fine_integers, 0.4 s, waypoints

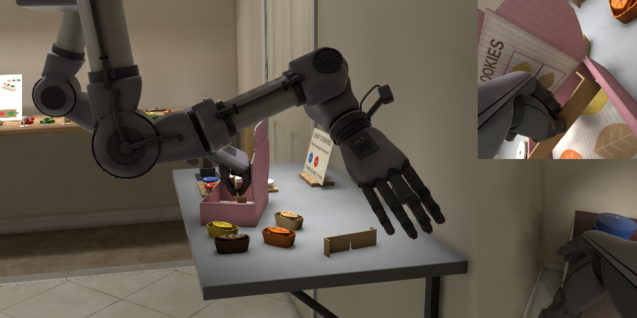R 479 -304 991, 50 -7 -86, -11 -99 2, 96, tips 15 -12 123, 26 105 124, 5 106 125, -16 106 122, -40 102 103. L 321 363 847, 10 37 -93, -98 22 -2, 0, tips 15 -41 125, 21 -55 125, 5 -54 126, -12 -42 58, -27 -39 53. Base. Camera 93 -1047 1247, 16 96 -21, 98 -17 -3
47947,-30363,99063,29849,-1645,8063,9600,1500,-1204,12306,2592,10542,12444,500,10632,12533,-1610,10617,12174,-3972,10201,10319,32143,36265,84693,-17575,21905,3238,0,1478,-4149,12455,2116,-5540,12528,500,-5422,12554,-1163,-4179,5793,-2750,-3914,5268,0,0,0

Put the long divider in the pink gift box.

47938,-30357,99055,29854,-1645,8061,9600,1499,-1201,12307,2592,10539,12445,500,10631,12533,-1610,10615,12175,-3972,10200,10320,32115,36279,82200,-17568,21900,3225,26,1557,-5052,12152,2111,-5094,12450,500,-5099,12336,-1142,-4106,5863,-2709,-3846,5322,-1,6,1
